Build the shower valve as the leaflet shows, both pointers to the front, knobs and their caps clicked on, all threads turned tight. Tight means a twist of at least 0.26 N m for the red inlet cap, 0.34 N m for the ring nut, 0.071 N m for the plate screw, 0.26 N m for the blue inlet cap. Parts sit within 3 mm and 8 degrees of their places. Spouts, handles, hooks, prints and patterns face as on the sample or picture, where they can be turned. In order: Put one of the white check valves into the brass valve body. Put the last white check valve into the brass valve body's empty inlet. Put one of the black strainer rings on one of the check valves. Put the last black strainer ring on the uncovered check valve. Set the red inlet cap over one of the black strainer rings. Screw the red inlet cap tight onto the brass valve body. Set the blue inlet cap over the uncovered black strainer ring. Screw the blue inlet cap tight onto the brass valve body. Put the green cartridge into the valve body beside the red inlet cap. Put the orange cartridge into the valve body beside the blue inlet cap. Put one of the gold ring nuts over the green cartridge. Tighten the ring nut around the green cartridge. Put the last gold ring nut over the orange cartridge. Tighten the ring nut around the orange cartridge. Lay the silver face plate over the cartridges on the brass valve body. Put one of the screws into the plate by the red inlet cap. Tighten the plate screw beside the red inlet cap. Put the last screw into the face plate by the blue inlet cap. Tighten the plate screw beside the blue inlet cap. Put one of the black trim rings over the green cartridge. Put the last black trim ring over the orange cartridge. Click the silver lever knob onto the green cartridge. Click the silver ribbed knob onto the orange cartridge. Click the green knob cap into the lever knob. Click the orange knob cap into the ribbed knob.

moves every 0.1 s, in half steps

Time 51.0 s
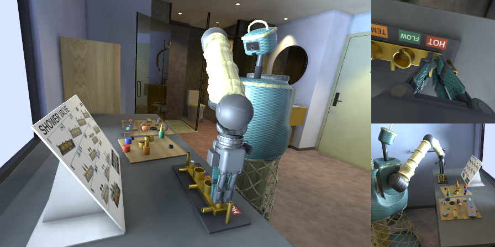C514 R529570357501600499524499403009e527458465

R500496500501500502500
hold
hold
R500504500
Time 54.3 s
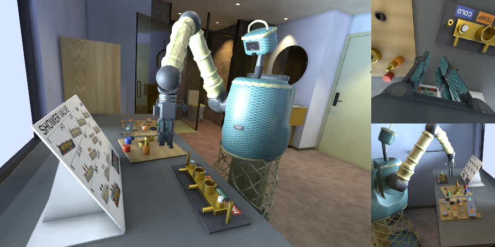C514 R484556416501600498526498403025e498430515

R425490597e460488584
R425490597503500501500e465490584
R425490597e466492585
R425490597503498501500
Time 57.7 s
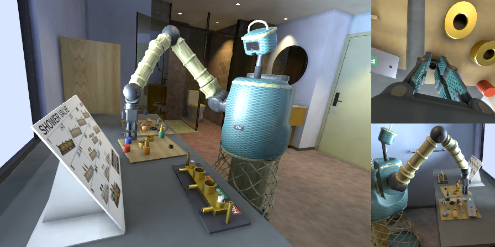C514 R434579480499600499528499404019e471439560

hold
hold
R500498500500500500496
hold
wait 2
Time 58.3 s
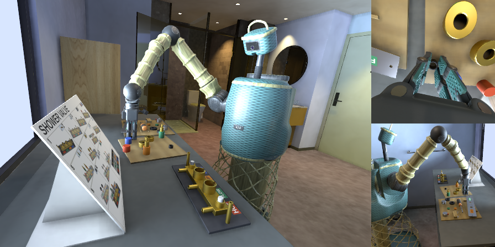C514 R433579480500600499528499404019e471439560

R501482497e500498513
R503462496
R506442495
R511426486
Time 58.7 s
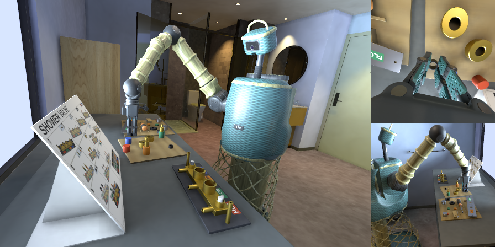C514 R434571480499600499528499404019e473436564

R525414465502498499500e533472508
R543414446e534472492
R559438425e534474461
R571466408e530480434
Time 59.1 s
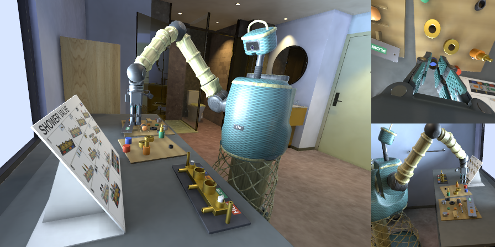C514 R441555471500600499529500404019e481430561

R576490401e525486419
R576502401e523492415
R576508401497498499500e524498413
R578508400e526502412
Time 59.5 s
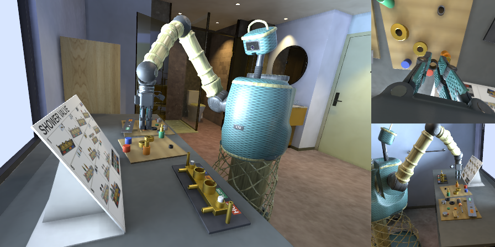C514 R460553447500600500529500404019e487428542

R578508400e529504413
R576508401e531508412
R576508401500498500500e533512413
R577508398e535516412
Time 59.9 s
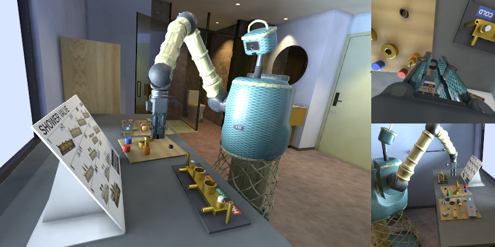C514 R475554428500600500530500405019e495429522

R579508397e537518415
R577506398e538520417
R576506401e540524418
R576508401e541526420
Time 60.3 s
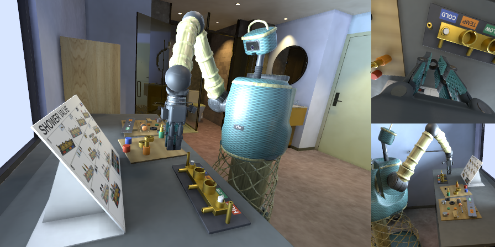C514 R494555402500600500531500405019e504434503

R576508399497498499500e544530421
R576508399e547534422
R578508400e546540425
R576508401498500501500e546544425
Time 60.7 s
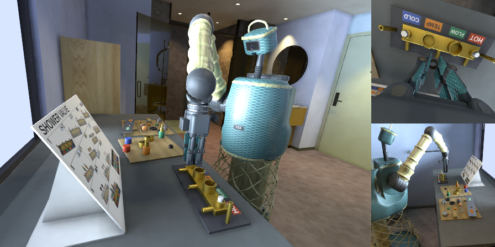C514 R511557380500600500531500405019e514442485

R571512408e546546429
R564516416e542546435
R552520433498498501500
R539524448
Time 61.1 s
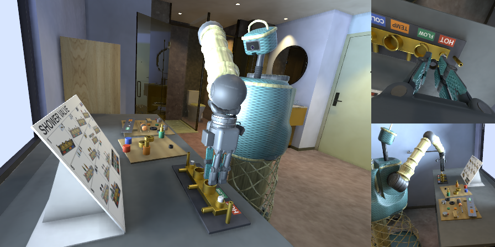C514 R526560362500600500532500405019e524452470

R523524469
R511520486
R503512496
hold
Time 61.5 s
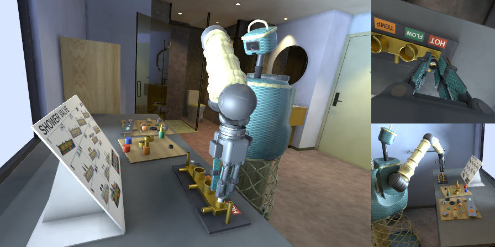C514 R529564357499600500532500405019e527456466

hold
hold
R500506500499500498500
R500514500
R500520500
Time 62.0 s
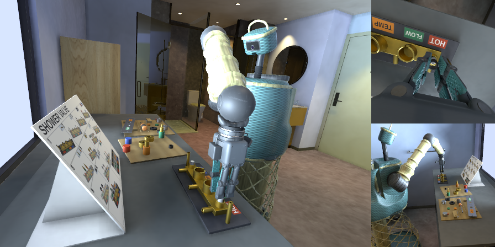C514 R529566357500600499532499405019e526457466

R503520501
R503516501
R500514500
hold
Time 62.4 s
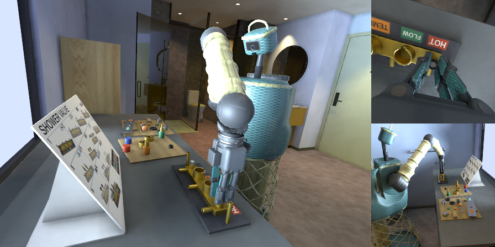C514 R529570357500600499532499405019e526458465

hold
R500500500
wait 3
R500500500500500500510
R500500500500500500509
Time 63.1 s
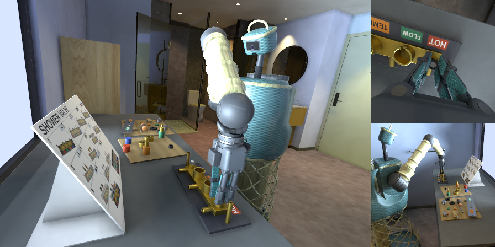C514 R529570357500600499532499405019e526458465

hold
hold
hold
hold
R499484503
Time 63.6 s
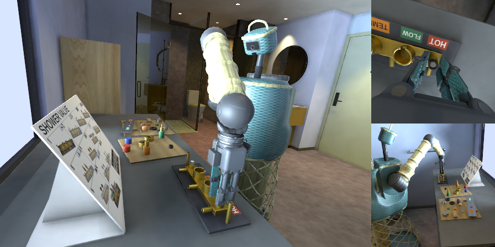C514 R529570357500600499532499405028e526458465

R497468508
R492452524
R482446542
R471452569
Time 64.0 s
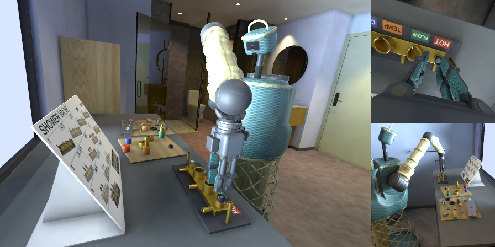C514 R527561363500600499532499405028e525451471

R461464594e466436576
R456478610e460438584
R453492614e462444583
R455500613e465452579
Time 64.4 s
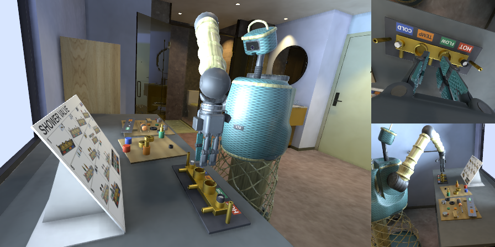C514 R518556385500600498532498405028e518437489

R455502613e468456580
R454502616e469460582
R454500616e469464584
R454502616e470468585
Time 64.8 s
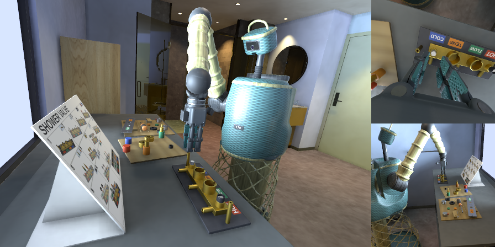C514 R508556410500600498532498405028e511427508

R456502615e473472586
R454500616e476474587
R455500613e477478586
R455506613e477482585
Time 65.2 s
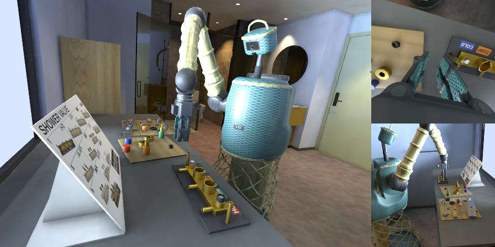C514 R498556436500600498532498405028e505421528

R456512610502500499505e479488581
R459526600e480494565
R466540585e480502541
R476550561e483506511
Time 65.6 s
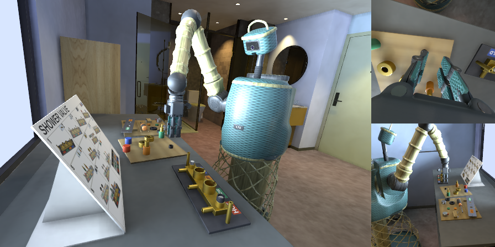C514 R489562457501600498532498405033e499420543

R486552536e487510486
R494542516e493510477
R497528504e497508479
R500514500e498504487
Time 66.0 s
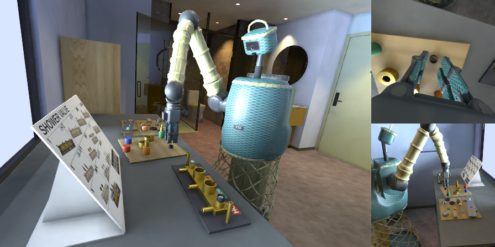C514 R487572462501600499532499405033e497422540

Re502500495
hold
hold
hold
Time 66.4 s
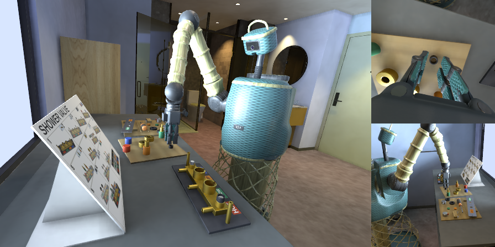C514 R487572462501600499532499405033e497422539

R502508499
R502518499
R502526499
R500526500
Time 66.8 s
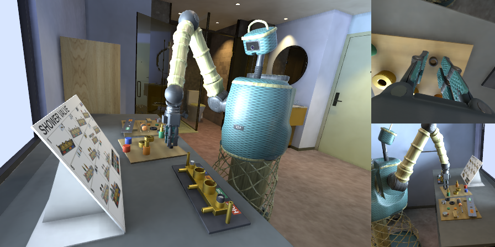C514 R487576462501600499532499405033e497423536

R500518500
R500510500
hold
hold
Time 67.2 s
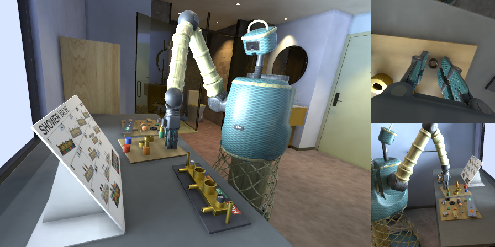C514 R487579462501600499532499405033e496424533

R500498500501500502483
Re498500501
hold
hold
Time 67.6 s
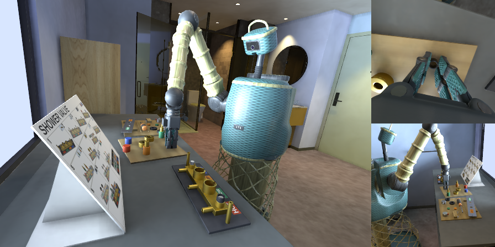C514 R487578462500600499532500405020e496424533

hold
R502500499500500500495
hold
hold
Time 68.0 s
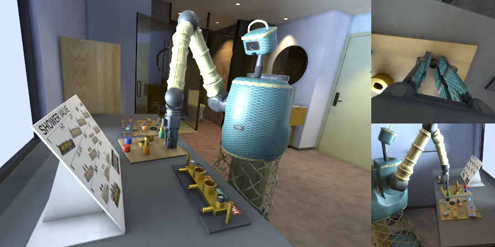C514 R487579462500600499532500405020e496424533

R504486494
R508472485
R516462468
R524458448
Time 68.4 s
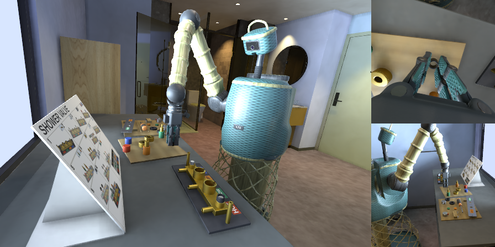C514 R490572457500600499532499405020e498423534

R531456427
R539454410e520500464
R542456404e519504457
R543460401e523506451
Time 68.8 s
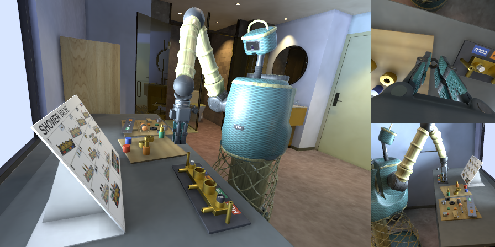C514 R497563440500600500532500405020e504422526

R544462399e525508446
R544468399e525512441
R542484404e522518436
R540502412e521522434
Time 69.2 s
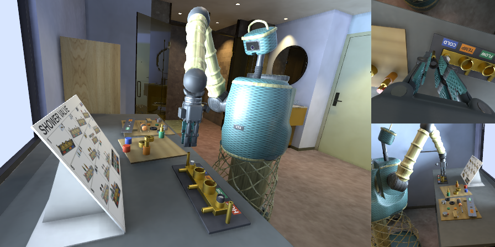C514 R507556418500600500532500405020e510425513

R529524435e513524440
R517540461e506524453
R509538482e501518470
R503526496
